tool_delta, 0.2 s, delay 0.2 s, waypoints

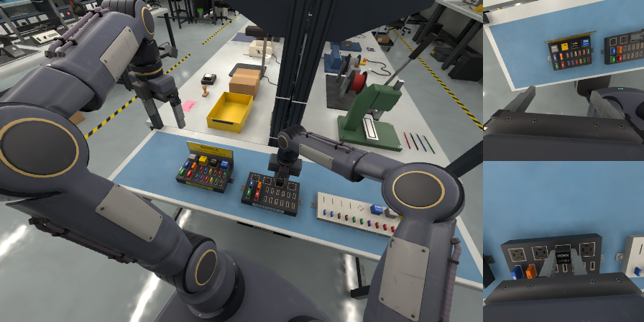R 154 596 413, 0 100 0, 96 0 -27, 27. L -218 313 438, 0 100 0, 85 0 -52, 110. Base. Camera 650, 0 76 65, 100 0 0

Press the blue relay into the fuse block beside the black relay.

R500500494500501500508 L500500499500500500500 B500501500
